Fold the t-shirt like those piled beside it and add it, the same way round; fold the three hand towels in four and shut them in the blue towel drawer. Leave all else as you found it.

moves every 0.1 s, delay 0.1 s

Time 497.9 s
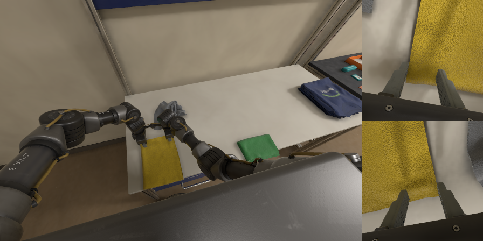C554 R480688350499600504475496597048e532630290 L442689340500600500525500403046e409585302 E486554

R500509500 L501509498
R500505500 L501505500
R500502500500499500497
hold
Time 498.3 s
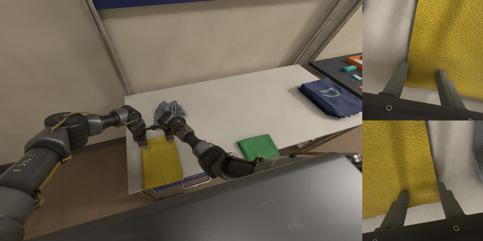C554 R479691350499600504474495596048e532629292 L442692340500600500526500403046e410588302 E486554

hold
hold
hold
R500500499499500500500
R500501498498500500500
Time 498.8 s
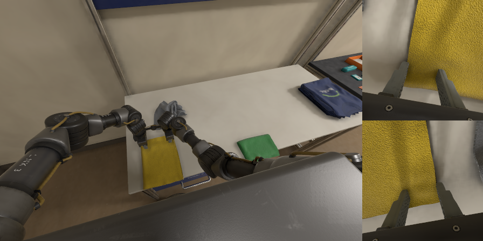C554 R479692350499600504473496596045e532629292 L442692340500600500526500403046e410588302 E486554

R500501497497500499500
R500501497497501499500
R500503498497501499500
R501505500
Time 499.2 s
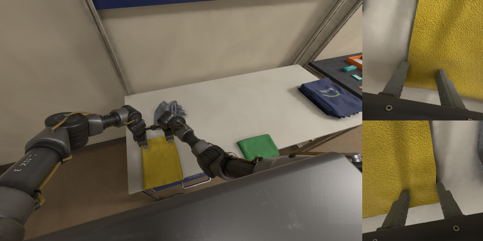C554 R479692349500600501473499596045e531629292 L442692340500600500526500403046e410588302 E486554

R501504501
hold
hold
R500496501
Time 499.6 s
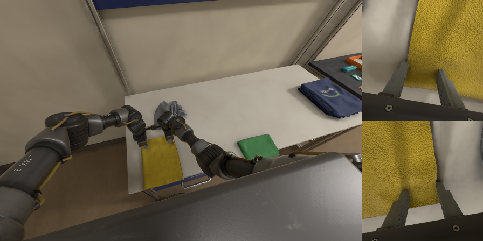C554 R479692349500600500474500597045e530628293 L442692340500600500526500403046e410588302 E486554

R501490500
R500491500
R500495500
R500499498
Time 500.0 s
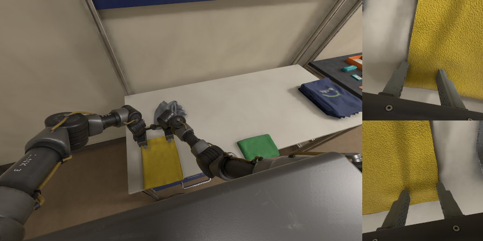C554 R480690349500600500474500597045e530629292 L442692340500600500526500403046e410588302 E486554

R501500496
R502504496
R501507498
R500509500
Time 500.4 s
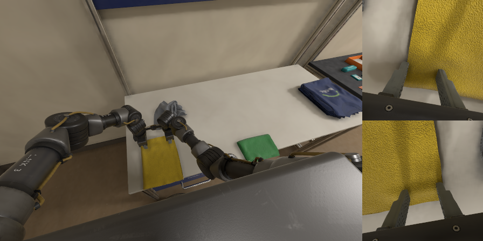C554 R480690348500600500474500597045e531629291 L442692340500600500526500403046e410588302 E486554

R500509500
R500507500
hold
hold
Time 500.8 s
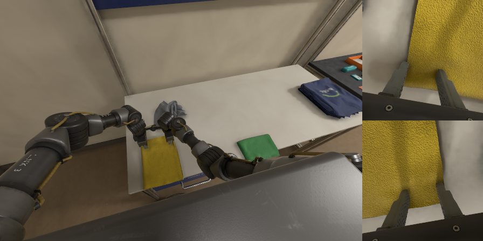C554 R480692348500600500474500597045e531629291 L442692340500600500526500403046e410588302 E486554

R501503500500500500496 L501503499500499500496
R501503499 L501503498
R501504498 L501503497
R501503498500500500496 L501503497500500500496
R501503498
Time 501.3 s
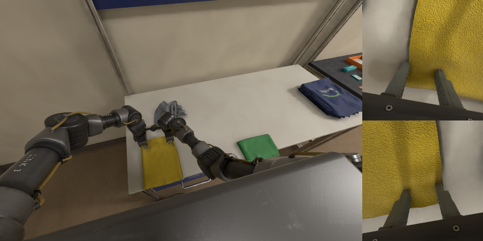C554 R480692347500600500474500597041e531629291 L442692339500600500527500404042e410588302 E486554

R501503498499500500496 L500503498500500500496
R501504497 L501503497
R501504497499499500496 L500503497499500500496
R501503497 L500503497e501499500
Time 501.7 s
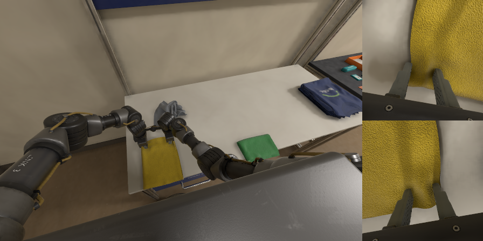C554 R480692347500600500474500597034e531630290 L442692339500600501527501404035e409588301 E486554

R501503498500500500496 L500503498500500500496e500498501
R502504497 L501503497
R502504497500500500496 L501503497500500500496
hold
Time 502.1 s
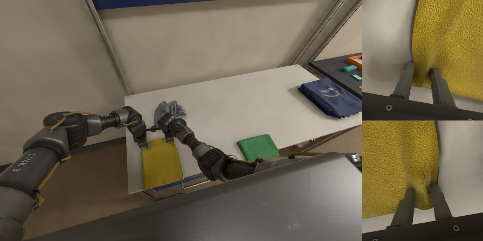C554 R480692346499600500474500597027e532630289 L443692338500600501527501404028e409587302 E486554

R501504498499500500496 L500503498499500499496
R501504497 L500503497
R501504497499500499496 L500503497500500500496
R502504497 L501503497
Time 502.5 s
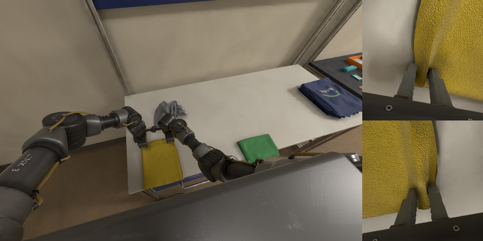C554 R480692345499600500474500596020e532631289 L443692337500600500527500404021e409587302 E486554

R502504497500500499496 L500503497500500500496
L500503497
R502504497499500500496 L500503497499500500496
R502503498499500500500
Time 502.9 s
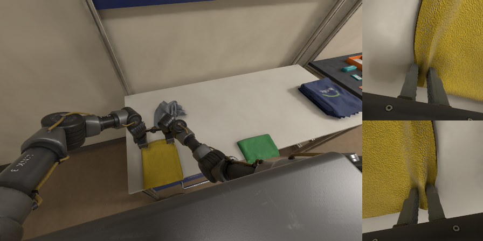C554 R480692345500600500474500596015e532631288 L443692337500600501527501404016e408587301 E486554

R501503499499500500497 L500503498499500500496
R501503499
R501503499500500500497 L500502499500500500497
hold
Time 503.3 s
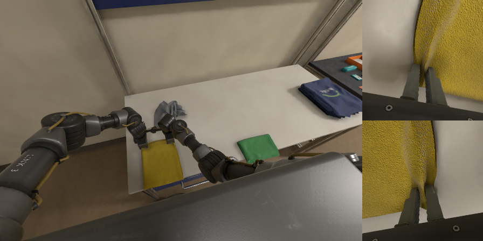C554 R481692344499600500474500596012e532631288 L443692336500600500527500404011e408587301 E486554

R501502500
hold
R501502500499500499497 L499502499499500500497
L499502499499500500506
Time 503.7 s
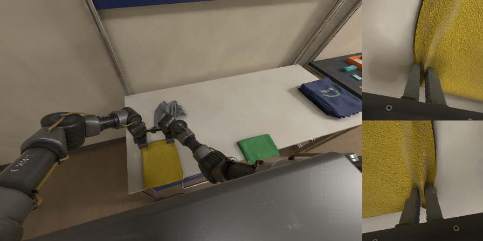C554 R481692344499600500473500596010e533631287 L443692336500600501527500404009e408587301 E486554

L499502499500500500506
hold
hold
hold
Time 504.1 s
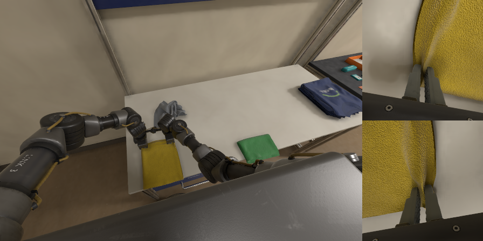C554 R481692344500600500473500596010e532631288 L443692336500600501527501404008e408587301 E486554

hold
L500503499499500500507e501506497
Le499515492
Le497522487
Le497526485
Le499526485
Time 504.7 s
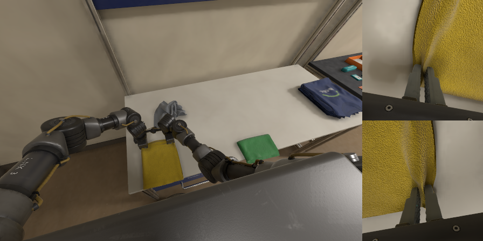C554 R481692344500600500473500596010e532631288 L443692336500600500527500404009e407591299 E486554

Le501525485
L499502500e503525484
Le505524484
Le506523485
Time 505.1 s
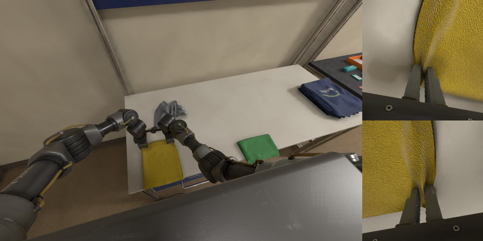C554 R481692344500600500473500596010e532631288 L444692336500600500527500404009e407600293 E486554

Le507522485
Le509522485
Le511521485
Le512520485
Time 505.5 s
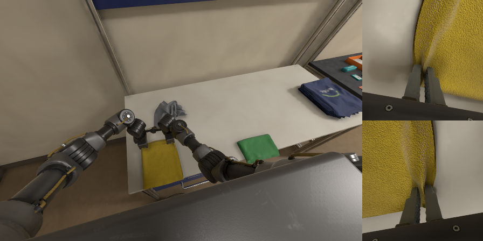C554 R481692344500600500473500596010e532631288 L443692336501600500527500404008e410609288 E486554

Le513520485
Le514519485
Le515518485
Le516517485
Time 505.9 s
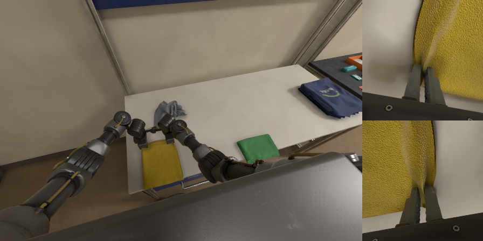C554 R481692344500600500473500596010e532631288 L443692336501600500527500404008e415616283 E486554

Le517517485
Le518517485
Le518516484
Le518515483
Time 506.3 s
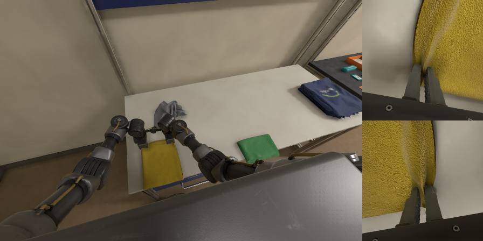C554 R481692344500600500473500596010e532631288 L443692336501600500527500404008e421622277 E486554

Le518515482
L499503499e517515482
Le515514482
Le513512483
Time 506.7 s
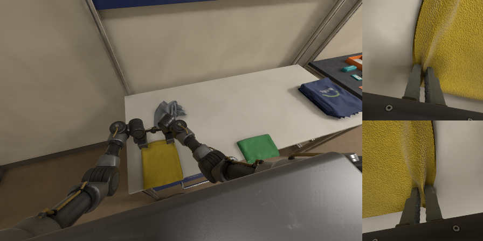C554 R481692344500600500473500596010e532631288 L443692336501600500527500404008e428627272 E486554

R501501500501500500500 L499501499
R501500500 L499500499502500501500
R501497500503501501500 L499498499504501501500
R501494500505501501500 L499494499506501502500
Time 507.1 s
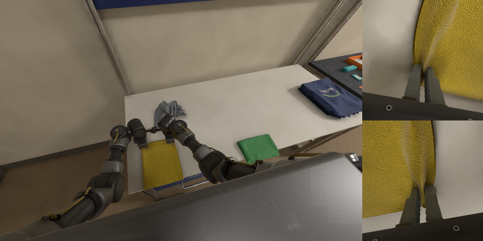C554 R481692344500600501473499596010e533632287 L443692336500600501527501404008e432630267 E486554

R501490499508502502500 L500489498508501502500
R501486497510502503500 L501486496509501503500
R502484495512502503500 L501484493511502503507
R502484493512501503500 L501484492512501503500
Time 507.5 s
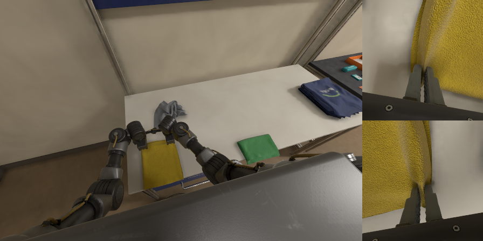C554 R481688344497599510476490596009e538634284 L444688335498599511525511404007e432633261 E486554

R502484492512501503500 L502484490512501503500
R502484490512501503500 L502484489512501503500
R503482487512501503500 L504483486511501503500
R504482483511500503500 L504482482512501502500
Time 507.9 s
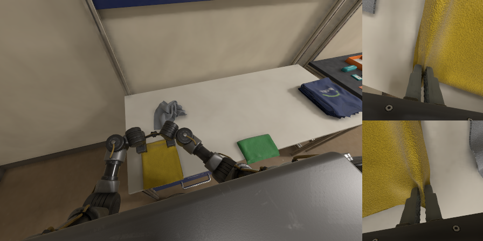C554 R482682341494596526478473594009e548637282 L444682331493596526523527407006e429638251 E486554

R505481478511500503500 L505481477512500502500
R506482474512500502500 L506481474512500503500
R506484471512500502500 L507484473512500503500
R506487471512500503500 L507487473512500503500
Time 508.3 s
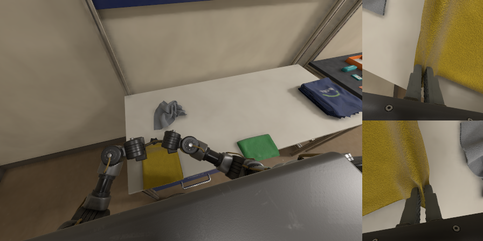C554 R483674333490591541480458588009e562637287 L446674323490590542521543412006e420640240 E486554

R506493472511500503500e517476542 L507493473511500502500
R506498472510500502500e505473543 L507499472510501502500
R506504470509500502500e493473540 L506506470509501502500
R507508470509500502500e482474536 L505510469509500502500
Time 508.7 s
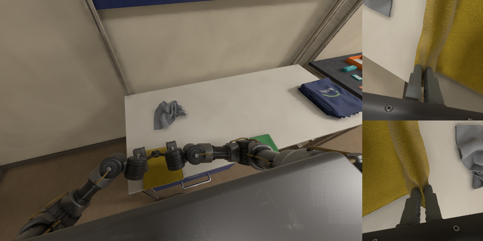C554 R486671321487582555482443580009e570627304 L450671312487582556519557420006e396630246 E486554

R507511470510500502500e473479527 L505513469509499502500
R507512471510500502500 L506514470509499502500
R506514472507500501500 L506516473507500502500
R505516474 L506517475
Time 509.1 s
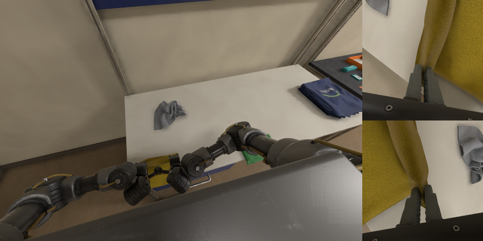C554 R489675309484574565484433572009e560618315 L452675299485574565518567428006e392621261 E486554

R504517478 L505518479
R504517482500500500500 L505517482
R503513488 L503513489
R501509492 L502509493
